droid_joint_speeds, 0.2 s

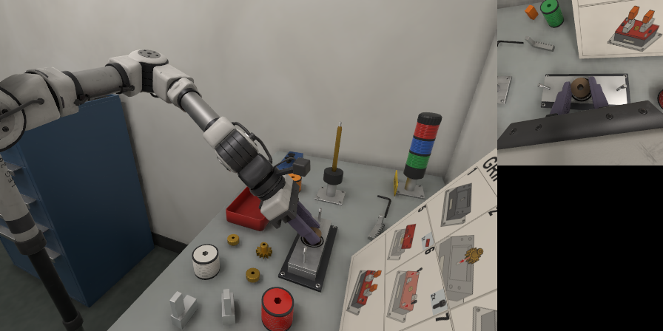R joints -58 96 109 121 135 43 -64, 785 -62 52, 63 -27 -73, -39 -92 0, 32. Torso joints 629. Base. Camera 594 -459 409, 14 89 -44, 99 -17 -2

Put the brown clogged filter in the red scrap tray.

[-0.01, 0.06, -0.05, 0.02, -0.08, 0.00, 0.02, 1.00, 0.000, 0.000, 0.000, 0.00]
